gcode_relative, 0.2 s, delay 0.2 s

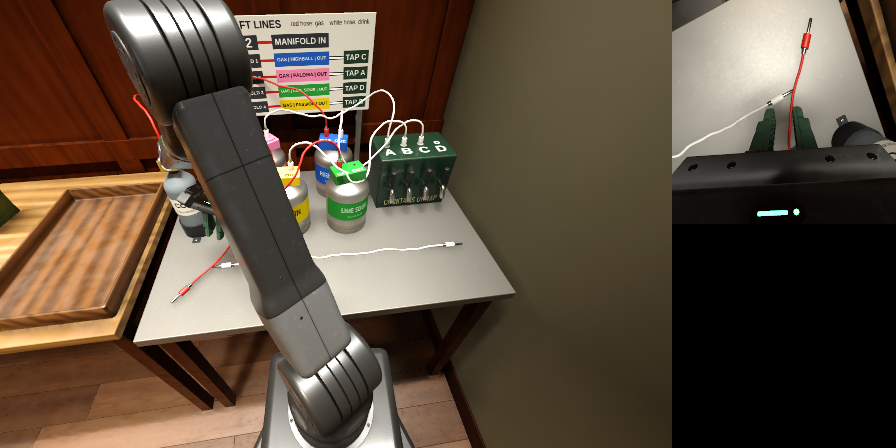R 444 292 145, -17 20 -96, 30 94 15, 20. Base. Head -2 45. Camera -88 -2 697, 71 -3 -71, -4 -100 0

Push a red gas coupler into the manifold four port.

G91 G1 X-10.6 Y20.5 Z-24.8 A-0.2 B6.3 C-4.4 S20.2
